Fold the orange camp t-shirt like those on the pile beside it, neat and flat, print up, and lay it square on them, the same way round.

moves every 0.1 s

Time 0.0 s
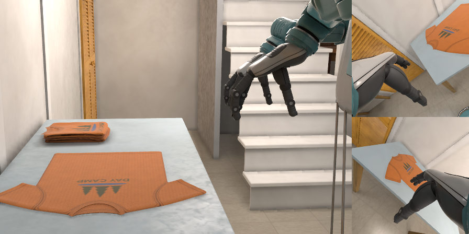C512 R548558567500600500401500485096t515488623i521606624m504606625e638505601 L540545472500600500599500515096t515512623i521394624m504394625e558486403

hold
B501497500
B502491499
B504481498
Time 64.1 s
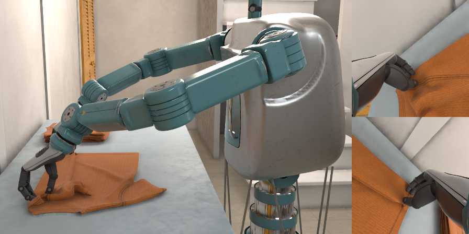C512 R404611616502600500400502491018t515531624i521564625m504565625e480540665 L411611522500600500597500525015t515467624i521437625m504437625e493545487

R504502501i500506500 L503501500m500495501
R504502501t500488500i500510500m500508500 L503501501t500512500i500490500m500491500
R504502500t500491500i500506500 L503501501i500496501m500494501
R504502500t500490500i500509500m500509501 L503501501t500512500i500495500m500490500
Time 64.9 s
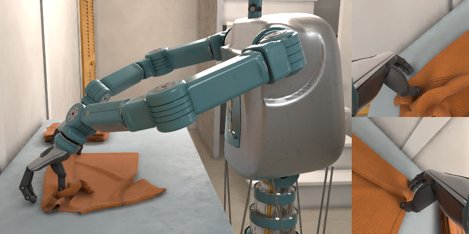C512 R407611616502600500400502491049t515517624i521581625m504580625e481541667 L414611523501600500597499525048t515488624i521425625m504424625e494545485

R504502501t500497500i500506500m500509500 Lt500506500i500496500m500496500
R503502501t500497500i500505500 L502500501t500505500i500496500m500496500
R503502501t500495500i500505500m501507500 L503500501t500504500i500496500m500496500
R503502501 L503500501t500504500i500495500m500496500
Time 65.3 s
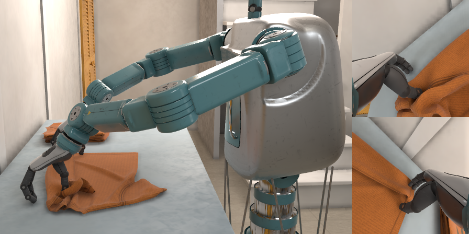C512 R408611617502600500400502491059t515513624i521587625m504587624e481541668 L415611523501600500597499525059t515493624i521420625m504419625e494545484

R503502501i500502500m500504501 L503501501i500496500m500496500
Rm500501501 L503501501t500504501i500496500m500496500
Ri500499500m500500501 L503501501i500496500m500496500
R501502500i500497500m500498501 L503500501t500505500i500495500m500495500
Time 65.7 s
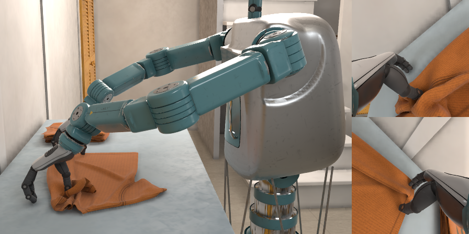C512 R409611617502600500400502491062t515511624i521588625m504588625e482541669 L416611523501600500597499525067t515496625i521415625m504415625e495546484

Ri500496500m500498501 Li500496500m500496500
Ri500496500m500497501 L503501500t500505500i500496500m500495500
Ri500497500m500496501 L503501501t500505500i500496500m500496500
Ri500497501m500496501 L503501501t500505500i500495500m500495500
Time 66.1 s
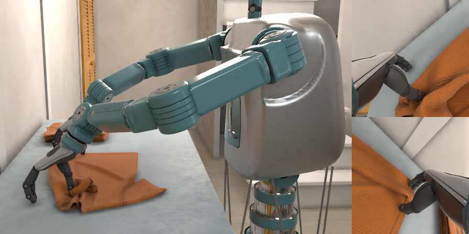C512 R409611617502600500400502491059t515511624i521584625m504586626e482541669 L417611524501600500597499525077t515501624i521409625m504409625e495546483

Rm500496500 L503501501t500505499i500496500m500496500
Rm500496500 L503500501t500505499i500496500m500496500
L503500501t500505499i500496500m500496500
L503500501t500506499i500495500m500496500
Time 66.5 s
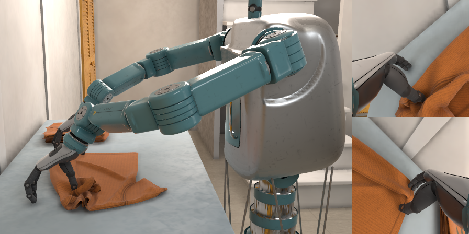C512 R409611617502600500400502491057t515511624i521582626m504583626e482541669 L419611524501600500597499525088t515506624i521404626m504404625e496546482

Ri500499499 L503501501t500504500i500497500
Rm499498500 L502501501t500505499i500496500m500496500
L502500501t500503500i500498500
Ri500501500 L503500501t500503499i500496500m500495500
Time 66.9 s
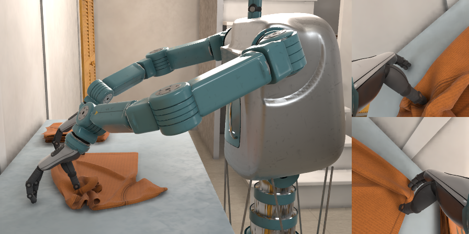C512 R409611617502600500400502491056t515511624i521581625m504582625e482541669 L420611524501600500597499525096t516511623i521399625m504400625e496546482

Rm500499500 L503500501t500500499i500498500m500497500
L503500500t500502499i500496499m500495500
R501502501m501500500 L503500500t500502499
Ri500501500 Lt500502499
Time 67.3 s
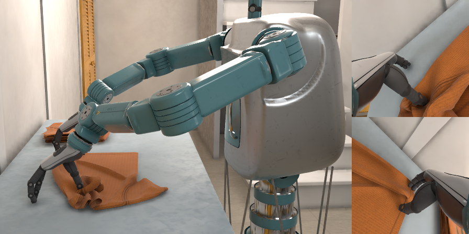C512 R409611617502600500400502491056t515511624i521582625m504582625e482541669 L421611524501600500597499525096t516512622i522395625m504395625e497546481

Lt500500499
Lt499499500
Rm499501501 Lt499497501
Lt499499501
Ri500501501
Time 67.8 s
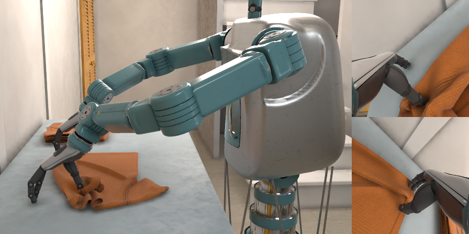C512 R409611617502600500400502491057t515511624i521582625m504582625e482541669 L421611524501600500597499525096t515511623i522395624m504394625e497546481

hold
Rm500501500 Lt500499500
Ri500501500 Lt500498501
hold
Lt500498500
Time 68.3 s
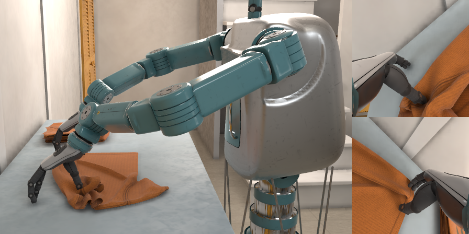C512 R409611617502600500400502491057t515511624i521583626m504583625e482541669 L421611524501600500597499525096t516510623i522395624m504394625e497546481

Lt500498500
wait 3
Ri500501499 L500501501499499501500
L500501501499499503500
Rm501501501 L501501501499500504500
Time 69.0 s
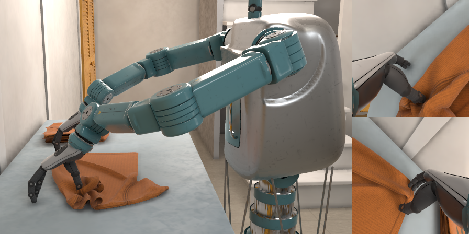C512 R409611617502600500400502491057t515511624i521583625m504583625e482541669 L421611525499600500597501526096t515508623i522395624m504394625e497547481

L501501500499500504500e501499497
Ri500501500 L501502500499500504500
L500502500499500504500
L500503500
